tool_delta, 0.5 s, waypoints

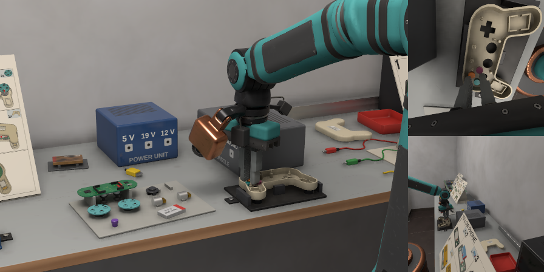R 97 503 1243, 0 100 0, 74 0 -67, 15. Camera 542, 0 32 95, 100 -1 0

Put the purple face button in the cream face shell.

R502501494500500500500
